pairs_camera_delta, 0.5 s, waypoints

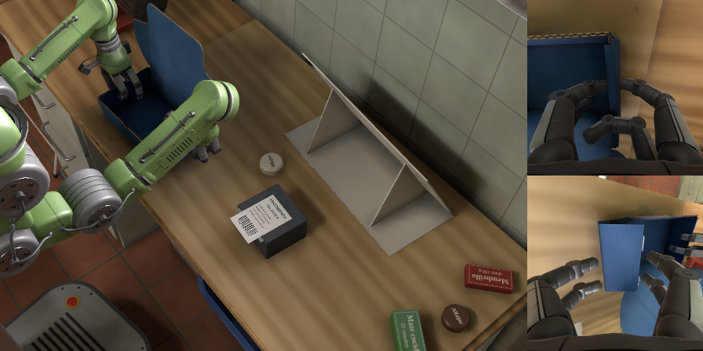R -174 -86 1498, -31 24 92, -60 -80 0, 65, tips 18 -28 132, 18 53 147, -18 48 147, -18 -27 130. L -362 -221 1678, 9 63 77, -62 -57 54, 4, tips 20 9 139, 18 -11 135, -18 -41 146, -18 -24 91. Base. Camera 1298, 0 -58 -82

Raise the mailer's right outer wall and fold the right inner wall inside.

R: position x=+15 y=+44 z=+35 rotation rx=+1.8 ry=-1.6 rz=+1.1 grip=-9 thumb thumb_x=+0 thumb_y=+0 thumb_z=+0 index index_x=+0 index_y=-9 index_z=+0 middle middle_x=+0 middle_y=-8 middle_z=-6 ring ring_x=+0 ring_y=-1 ring_z=+1 | L: position x=+0 y=+6 z=+6 rotation rx=-0.9 ry=-0.8 rz=+0.6 grip=-4 thumb thumb_x=-1 thumb_y=-14 thumb_z=-8 index index_x=+0 index_y=+15 index_z=-9 middle middle_x=+0 middle_y=+0 middle_z=+0 ring ring_x=+0 ring_y=+6 ring_z=+13 | base forward=+0 left=-1 turn_left=+0.0
